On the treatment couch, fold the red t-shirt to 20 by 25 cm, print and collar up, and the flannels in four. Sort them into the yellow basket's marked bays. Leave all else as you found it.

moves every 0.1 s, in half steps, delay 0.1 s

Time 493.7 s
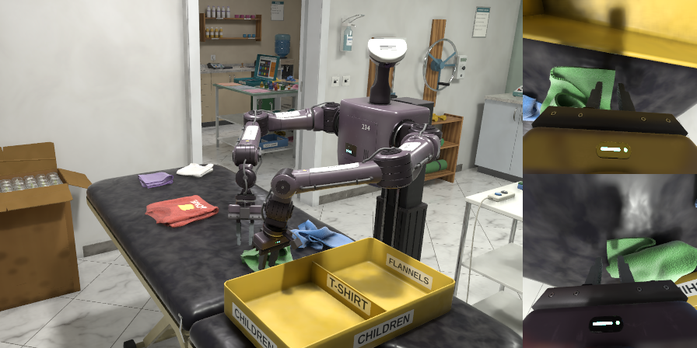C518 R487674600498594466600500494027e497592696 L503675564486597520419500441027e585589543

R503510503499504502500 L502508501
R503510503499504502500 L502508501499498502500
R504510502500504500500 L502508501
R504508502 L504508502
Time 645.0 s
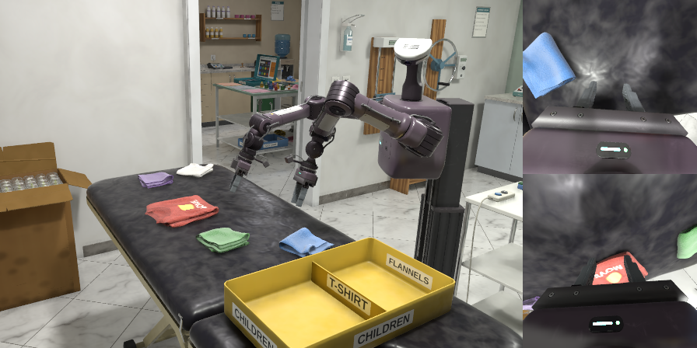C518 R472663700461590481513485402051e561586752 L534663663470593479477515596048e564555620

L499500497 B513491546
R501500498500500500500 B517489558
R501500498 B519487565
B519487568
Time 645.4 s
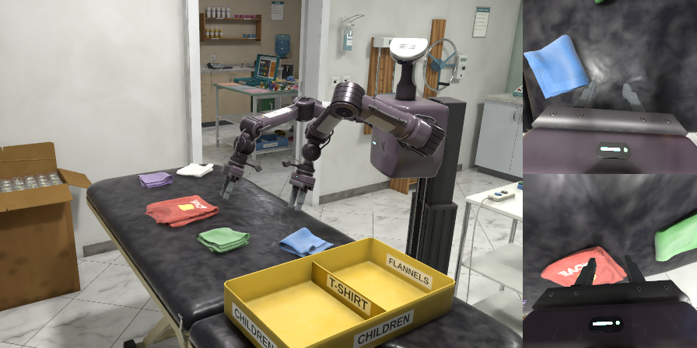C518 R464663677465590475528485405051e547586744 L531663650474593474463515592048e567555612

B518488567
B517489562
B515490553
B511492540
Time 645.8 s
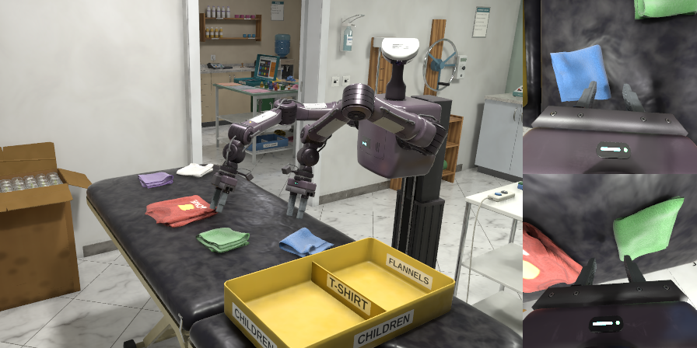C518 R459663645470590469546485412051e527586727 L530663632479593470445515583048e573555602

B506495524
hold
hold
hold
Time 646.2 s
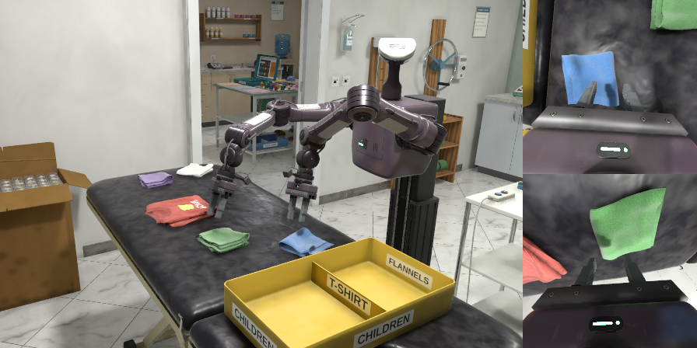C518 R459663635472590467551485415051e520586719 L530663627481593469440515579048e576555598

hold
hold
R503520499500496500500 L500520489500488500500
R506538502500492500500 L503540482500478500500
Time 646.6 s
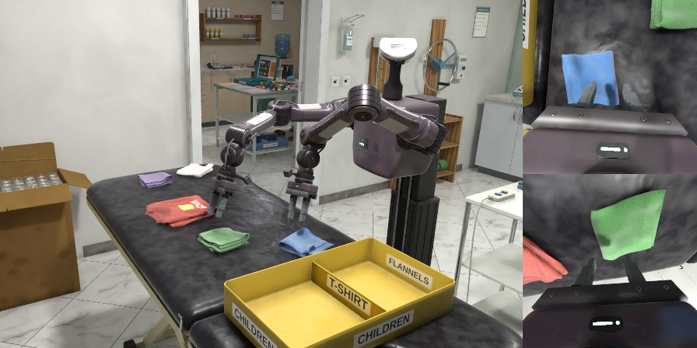C518 R459664636472590467551485416051e520586719 L530663626481593468440515578048e576555598

R506546502500492500500 L504548485500480500500
R504546502500494500500 L505548489500488500500
R504548500 L504548495500494500500
R504544500 L503546499
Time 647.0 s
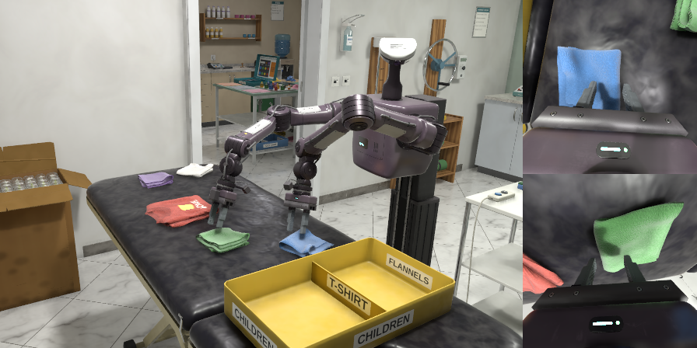C518 R459674636474590466556485418051e520591718 L531674623486593466430515570048e572562599

R504526500 L502528501
hold
hold
R504498502
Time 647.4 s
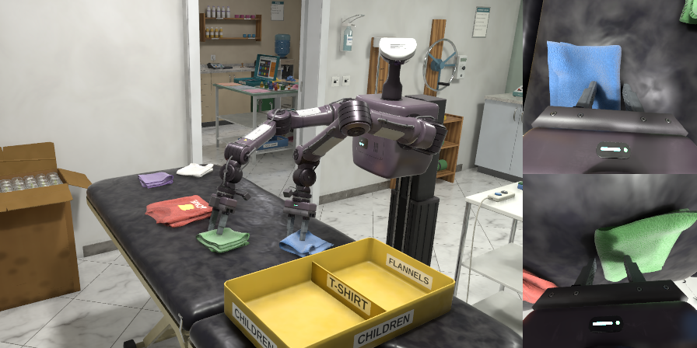C518 R459679636474590466556485418051e521594717 L531679623486593466430515570048e571567600

hold
R502500501 L503500499
R502502501 L503502499
R504502502
R504502502
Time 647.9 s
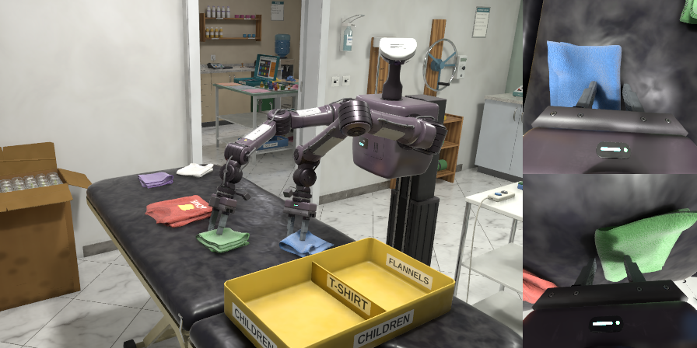C518 R459680636474590466556485418051e521595717 L531680623486593466430515570048e571567600

R504502502 L503502499
R504502500
R502502501
R502502501 L502502501
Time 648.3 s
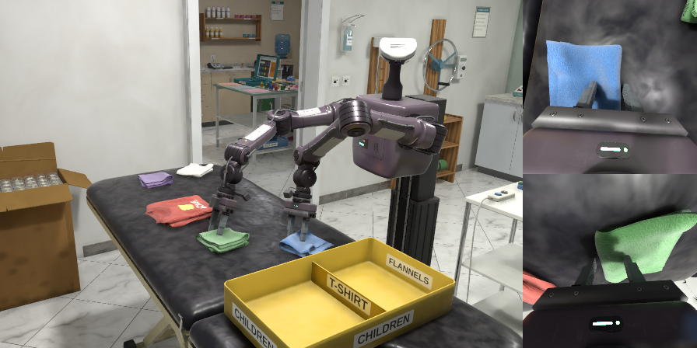C518 R459680636474590466556485418051e521595717 L531680623486593466430515570048e570567600

R504502502
hold
hold
R504502502502500501492 L503502499500500500495
hold
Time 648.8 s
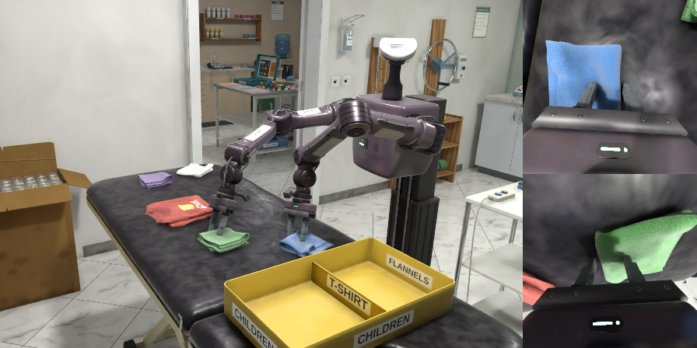C518 R459680636474590465556485418051e521595717 L531680623486593466430515570048e570567600

hold
hold
R502502501500500500497 L502502501501500503497
L502502501501500503490
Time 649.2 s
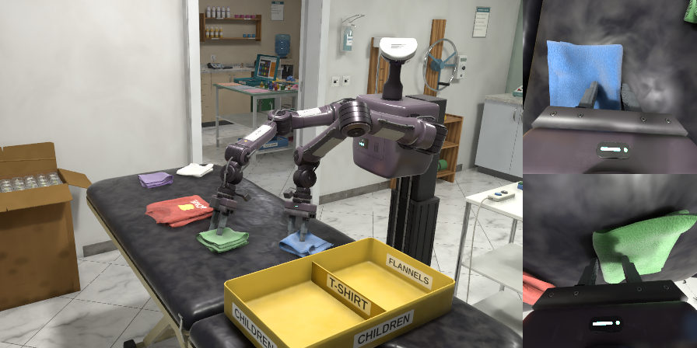C518 R460680636474590465556485418041e521595717 L531680623486593466430516570041e570567600

R501504503
L499502502500500500509
L499504502
R501504503
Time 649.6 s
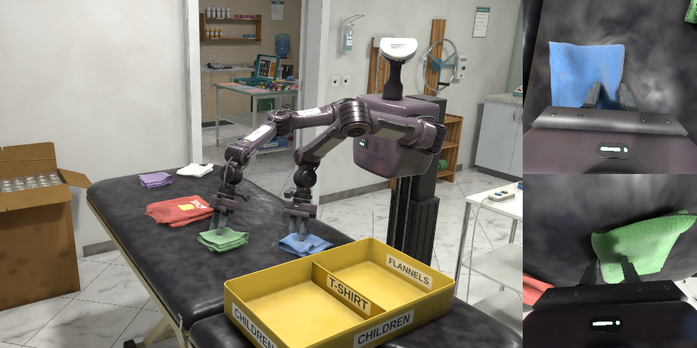C518 R460680635474590465556484419041e521595717 L531680623486593465430516570034e570568600

R501506503502500501503 L500502500502500501500
L503502499
hold
R501504503
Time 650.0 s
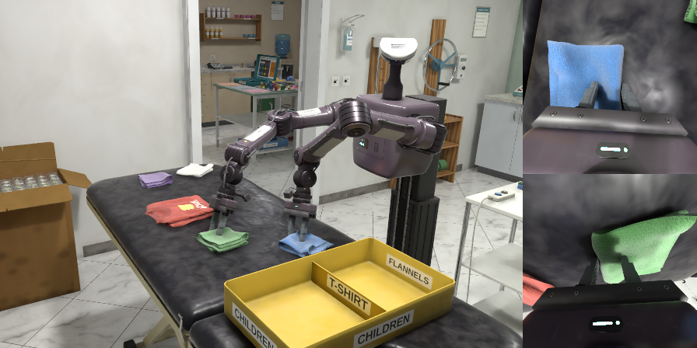C518 R460680636474590465556484419041e521595717 L531680623486593465430515570043e570568600

R504504502502500501495 L503504499500500500493
R506502496 L506504496
R507504494502500501490 L507502494502500501490
R509504493502500501490 L509502493
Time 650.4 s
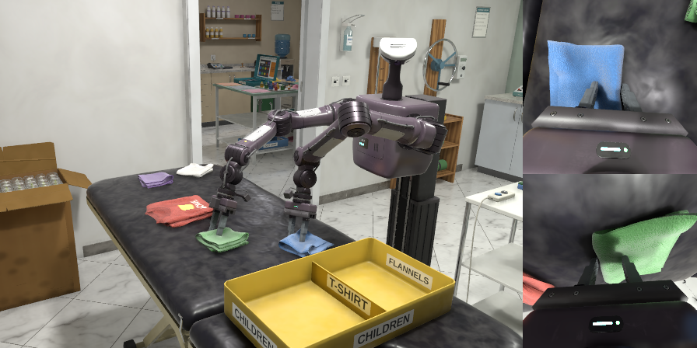C518 R459680635474590465556485419044e521595717 L531681623486593465430515570043e570568600

R509504493503500499490 L510504491502500501490
R507506494503500499490 L508504492500500500490
R507506494502500501490 L507504494500500500490
R509506495500500500490 L508506492500500500490
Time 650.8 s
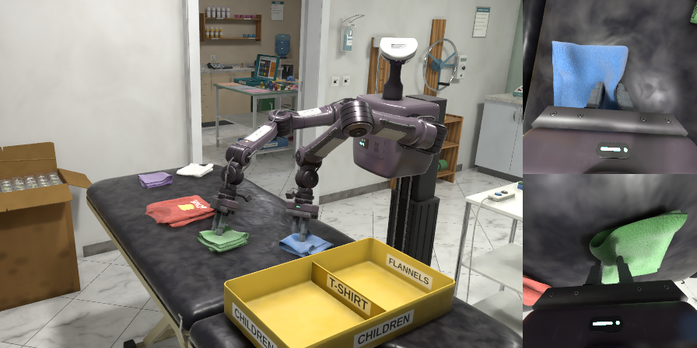C518 R461680634474590466556485418022e521595716 L533680622486593465430515570023e571567599

R509506493500500500490 L510504491500500500490
R510506491502500501491 L511504490500500500491
R510506491503500499492 L510506491503498499492
R508506492503500499493 L508506492503498499493
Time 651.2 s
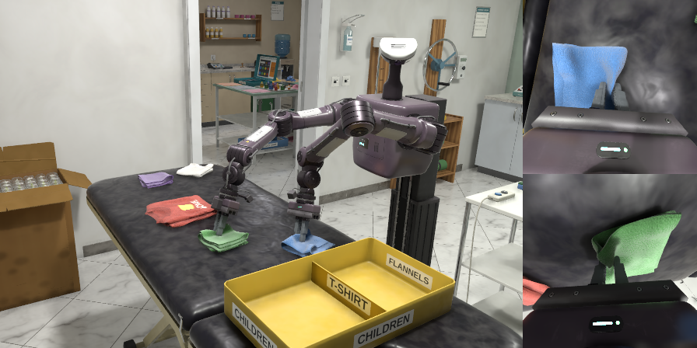C518 R462680632474590465556485418012e521596715 L534680621485593465430515570013e572567597

R506506496500500500494 L504506495500500500493
R505506498500498500494 L503506497500500500494
L503506497500500500494
L503508497501500498494
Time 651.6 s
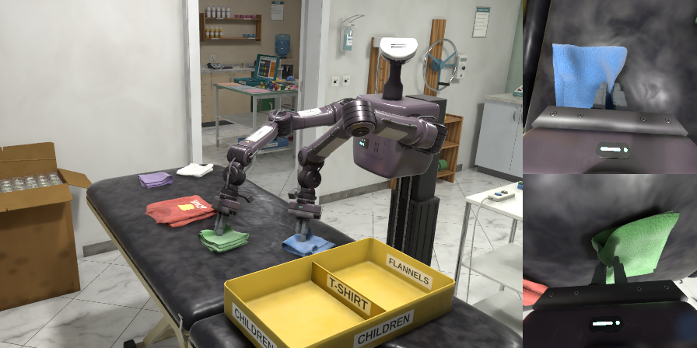C518 R462680632474590465556485419012e521596715 L534680620485593466430515570011e572566596

hold
hold
L503506497500500500500
hold
hold
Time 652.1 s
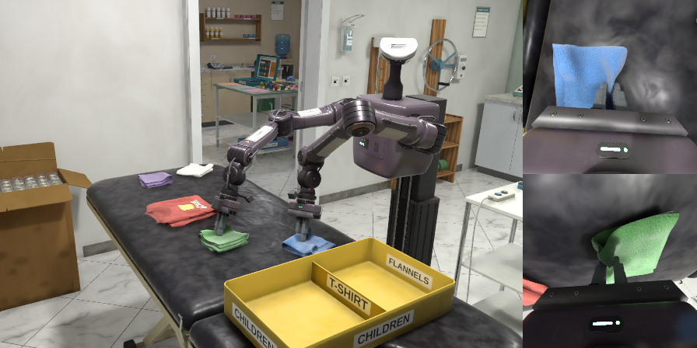C518 R462680632474590465556485419012e521596715 L534680620486593466430515570011e572566596

L502508496
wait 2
R506492496494500493500 L503492497494500493500
R506474496488500488500 L504476495488500488500
R504454495480500485500 L503458497483502484500e489476550
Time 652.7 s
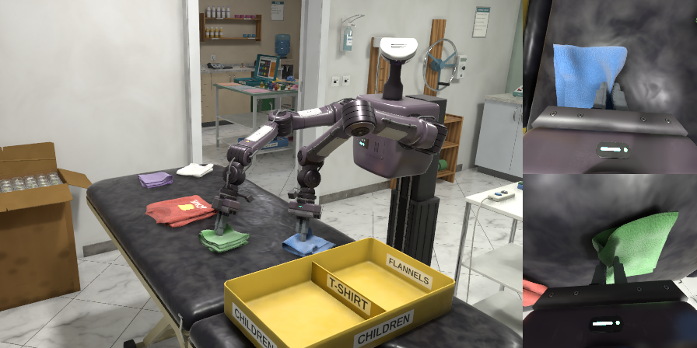C518 R462679632475590464556482419011e521596716 L535679620488593464430517570010e572566597

R506438496477500483500 L504440495478504480500e492458569
R511426505476502485500 L508430492476506479500e498452571
R517422512476502485500 L507428488480506481500e506452568
R522420520478504486500 L506430481482508481500e509458554
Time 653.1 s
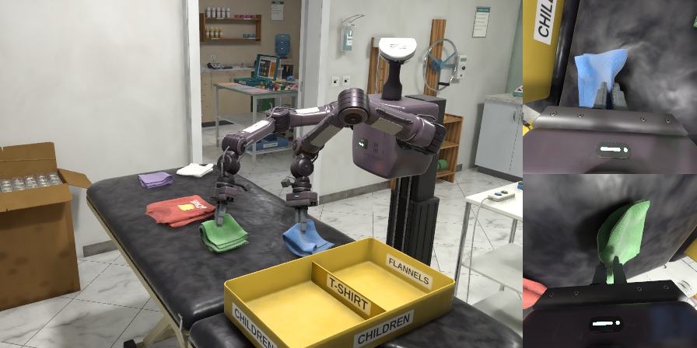C518 R463667631485585450552464423010e520593724 L535667618499587451436537568010e571558610

R528422527480506487500 L506432476482512481500e513466540
R529428534481506488500 L506438476485514485500e518462540
R529436539485506489500 L504444476488512488500e521460537
R528446540490504493500 L503450477491510492500
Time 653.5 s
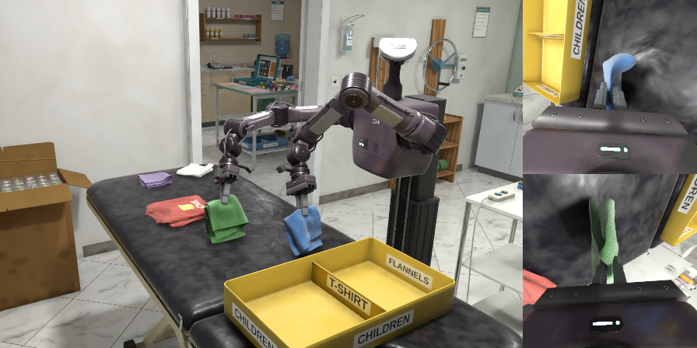C518 R468651637491578438545447428010e520591740 L536653614505580440448553567010e575548619

R528456542493504495500 L502456479493510495500
R527460544495504496500 L500458480494510498500
R527460549495502496500 L499460482495510496500
R526462555495502496500 L500462485495510496500
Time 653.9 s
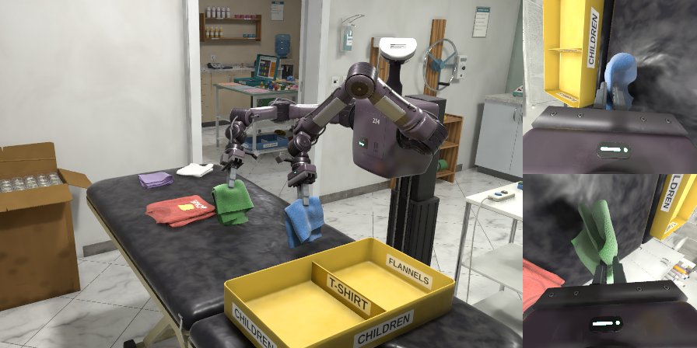C518 R473640647492574434540441429010e524590754 L535642610504577436455559567010e579541622

R524464560495504496500 L498462484495508496500
R524466565497504497500 L498462484494508498500
R525468568497502497500e533488555 L496466483496508498500
R527470568496502498500 L496468483497508497500
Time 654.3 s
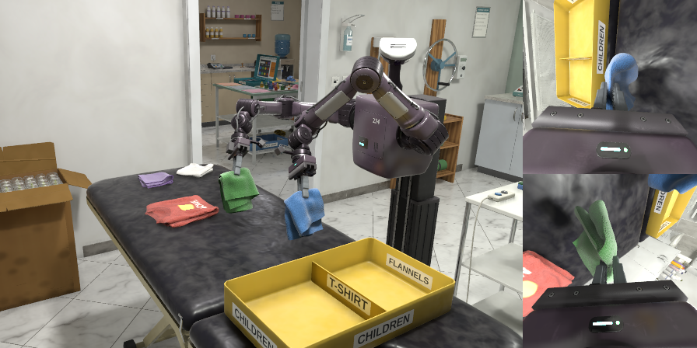C518 R478632661492572432537438430010e530589768 L534634606502574433461562568010e583536622

R527474573497502497500 L496472483497508497500
R527478579499502497500 L496474485498508499500
R526482581499502497500 L496478485498506499500
R524486576 L496484485499506497500
